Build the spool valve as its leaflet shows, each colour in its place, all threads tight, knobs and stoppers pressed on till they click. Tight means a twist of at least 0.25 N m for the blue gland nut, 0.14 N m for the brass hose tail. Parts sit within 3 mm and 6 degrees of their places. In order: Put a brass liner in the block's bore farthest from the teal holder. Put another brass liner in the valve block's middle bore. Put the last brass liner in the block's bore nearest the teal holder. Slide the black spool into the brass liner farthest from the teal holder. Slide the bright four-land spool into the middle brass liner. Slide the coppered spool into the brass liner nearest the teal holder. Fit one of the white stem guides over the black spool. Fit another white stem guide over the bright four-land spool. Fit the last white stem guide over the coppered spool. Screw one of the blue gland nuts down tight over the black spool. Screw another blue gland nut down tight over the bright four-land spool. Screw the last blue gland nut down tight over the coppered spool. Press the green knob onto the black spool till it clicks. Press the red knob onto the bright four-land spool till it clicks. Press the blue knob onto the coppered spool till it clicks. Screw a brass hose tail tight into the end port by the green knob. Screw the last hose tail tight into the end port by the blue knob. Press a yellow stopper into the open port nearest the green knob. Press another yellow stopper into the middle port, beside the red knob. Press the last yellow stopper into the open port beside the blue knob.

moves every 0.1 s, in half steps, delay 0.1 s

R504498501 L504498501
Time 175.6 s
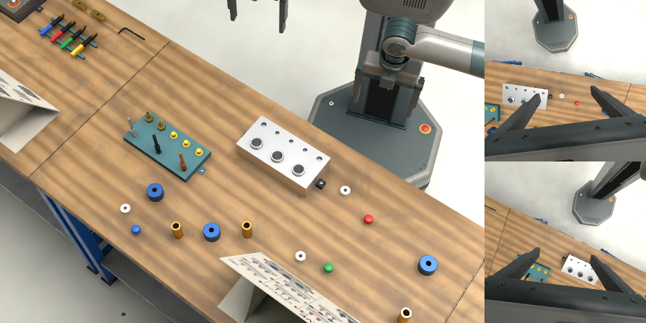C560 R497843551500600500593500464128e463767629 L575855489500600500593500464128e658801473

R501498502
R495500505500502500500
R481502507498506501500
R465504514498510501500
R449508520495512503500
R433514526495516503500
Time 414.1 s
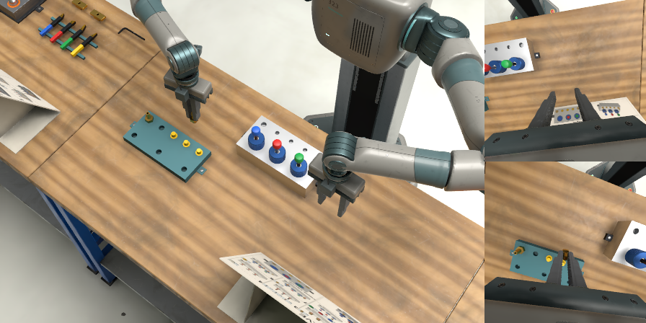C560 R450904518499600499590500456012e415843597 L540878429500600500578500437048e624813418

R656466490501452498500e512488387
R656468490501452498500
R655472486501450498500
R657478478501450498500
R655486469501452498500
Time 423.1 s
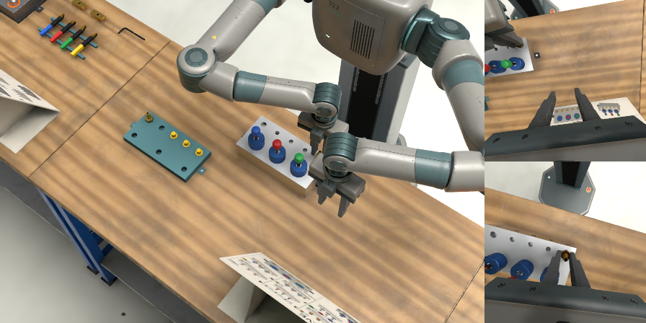C560 R538908485500600500590500457021e458838512 L540878429500600500578500437048e624813418

R499498502500354500500
R499498502500356500500
R499498504500356500500e500490500
R499498502500354500500
R501498502500382500500
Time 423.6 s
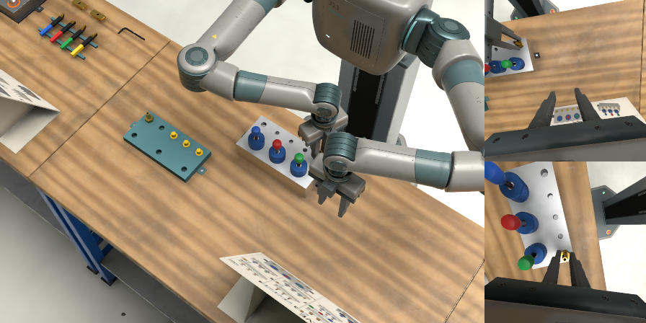C560 R538908485500600500581500558021e458837512 L540878429500600500578500437048e624813418

R501498502500468500500
R501498504500556500486
R499498504500616500500
R500500506500638500500
R500500506500646500500
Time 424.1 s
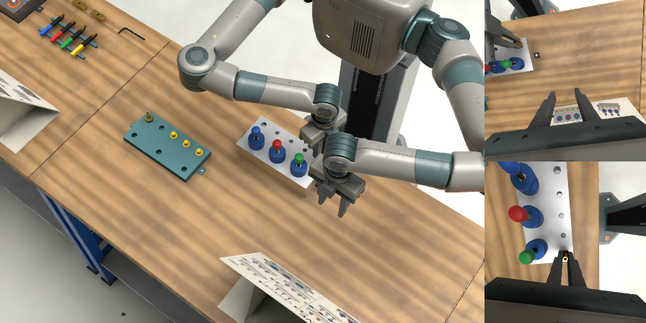C560 R538908485500600500585500553012e458836512 L540878429500600500578500437048e624813418

R500500506500646500495
R501500504500646500500
R499500504500646500500
R499500504500646500500e495504503
R498500506500646500500
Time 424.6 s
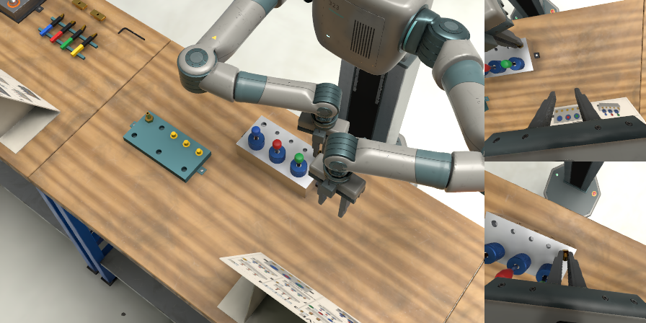C560 R538908485500600500587500451012e458838512 L540878429500600500578500437048e624813418

R498500506500646500500
R498500506500646500500
R498500506500646500500
R498500506500646500500
R498500506502646501500
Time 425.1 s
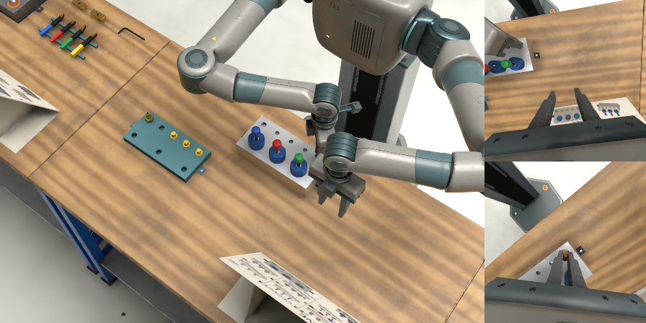C560 R538908485500600500499500400012e458839512 L540878429500600500578500437048e624813418

R498500508502644501500
R498500508502644501500
R498500508502644501500
R498500508502646501500
R498500508502646501500
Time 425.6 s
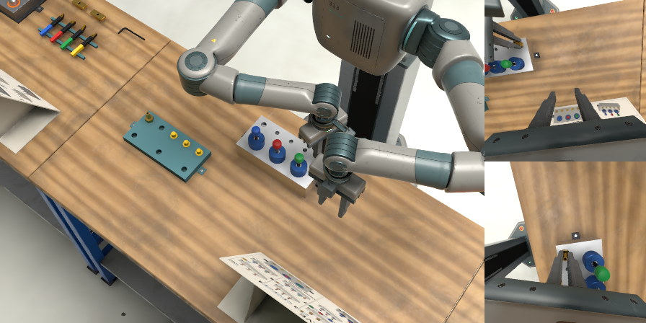C560 R538908484500600500412500452012e458841512 L540878429500600500578500437048e624813418

R500500508502646501500e498506501
R500500508502646501500
R500500508502646501500
R500500508502646501500
R500500508502644501500
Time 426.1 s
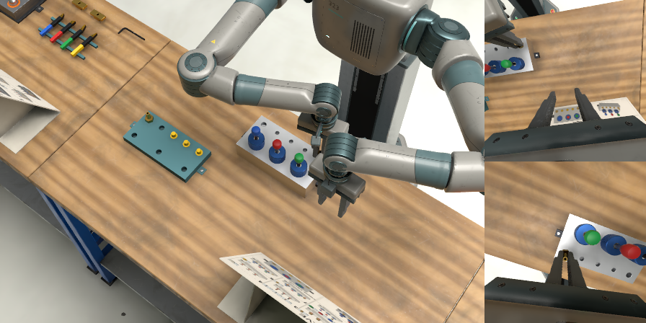C560 R538909484500600500416500554012e458843512 L540878429500600500578500437048e624813418

R500500508502644501500
R500498508502640501500
R500498508502602501500
R500498506502558501500
hold
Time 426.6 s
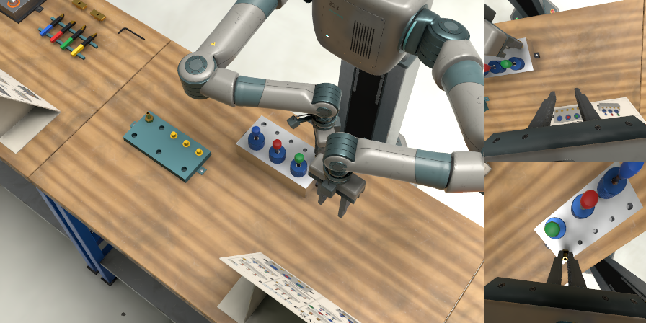C560 R538909485500600500494500600012e458845512 L540878429500600500578500437048e624813418

hold
hold
hold
R499498504500500500500
hold
hold
hold
R499498504500500500500
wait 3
R501498504500458500514
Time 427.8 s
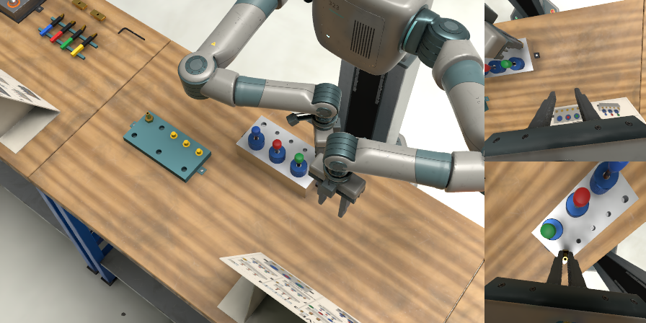C560 R538909485500600500501500600012e458846512 L540878429500600500578500437048e624813418

R500498506500420500509
R500498506500388500500
R501498504500372500500
R501498502500364500500
R501498502501358498500
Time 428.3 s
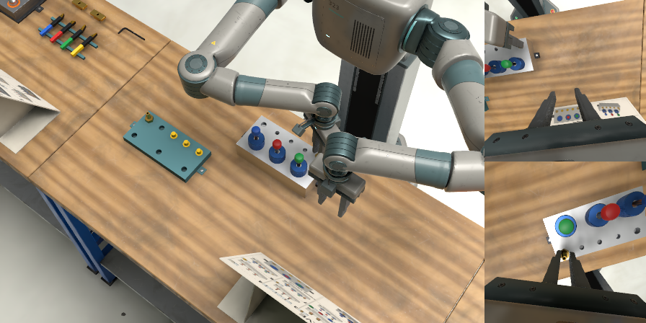C560 R538909485500600500448500585021e458844512 L540878429500600500578500437048e624813418

R499498502501356498500
R499498504500354500500
R499498504500354500500
R501498504500354500500
R499500502500354500500
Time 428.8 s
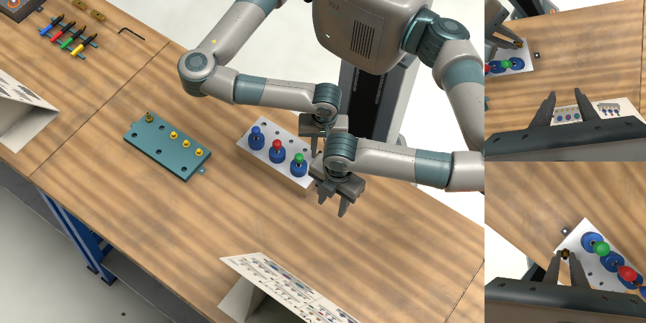C560 R538909485500600500400500497021e458842512 L540878429500600500578500437048e624813418

R499500502501354498500
R499498502501356498500
R499498502501356498500
R501498502500356500500e498486499
R501498504500354500500
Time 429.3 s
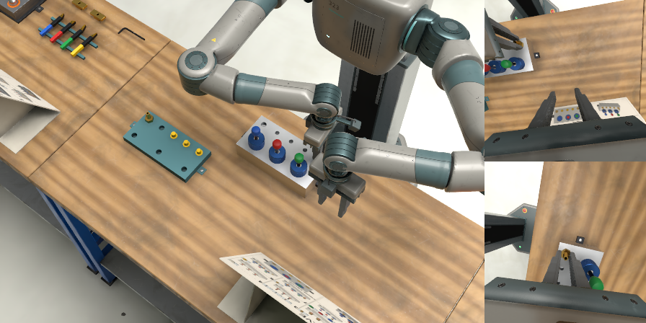C560 R538909485500600501454501411021e458841512 L540878429500600500578500437048e624813418

R499498504500354500500
R499498504500354500500
R499498502501354498500
R499498502501354498500
R499498502501356498500
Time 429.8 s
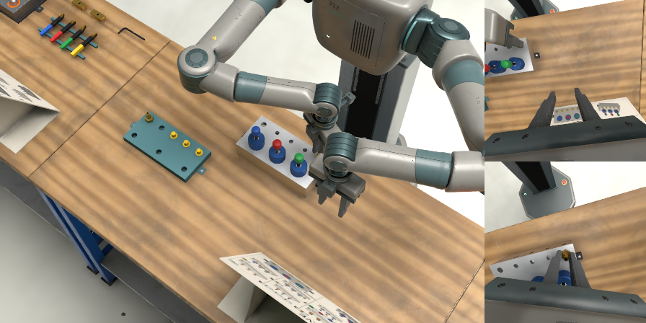C560 R538909485500600500556500417021e458838512 L540878429500600500578500437048e624813418

R499498504500356500500
R501498504500356500500
R501498504500354500500
R499498502500354500500e502490499
R499498502500354500500
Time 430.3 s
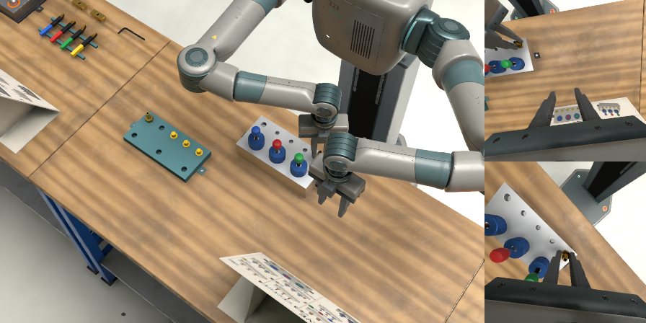C560 R538909485500600501600500509021e458837512 L540878429500600500578500437048e624813418

R499498502500354500500
R501500502500382500500
R499500502498468499500
R499500504498556499487
R499498504500616500500
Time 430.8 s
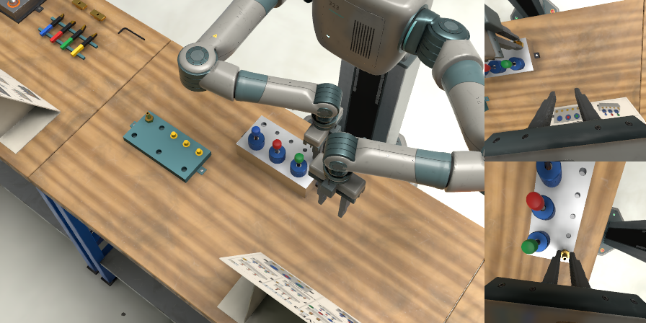C560 R538909485500600500557500582021e458836511 L540878429500600500578500437048e624813418

R499498504500638500500
R499498502500644500500
R501498502500646500500e498502501
R501498502500646500500
R499498502500646500500
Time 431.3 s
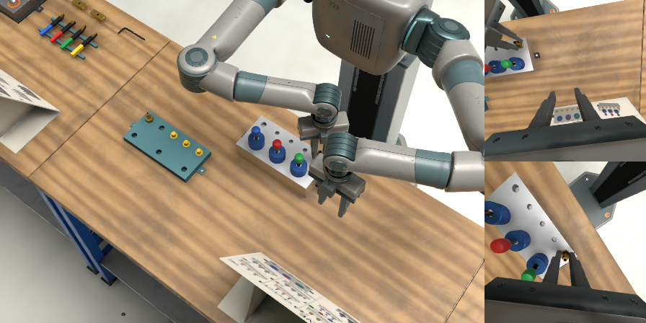C560 R538909485500600500600500502012e458837512 L540878429500600500578500437048e624813418

R499498504499646502500
R497498503499646502495
R497498503499646502500
R497498503500644500500
R497498505500644500500
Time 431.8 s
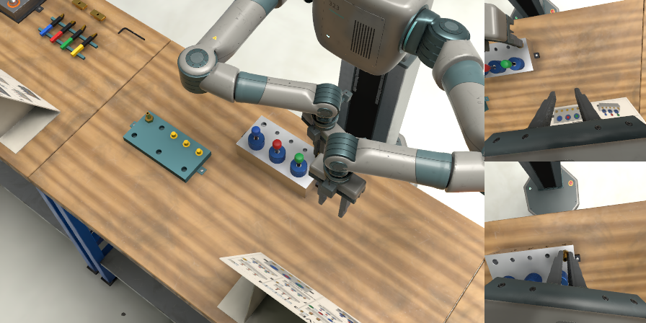C560 R538909485500600500550500413012e458838512 L540878429500600500578500437048e624813418

R497498505499646502500
R497498505499646502500
R496498507501646502500
R496498507502646501500
R495498509502646501500
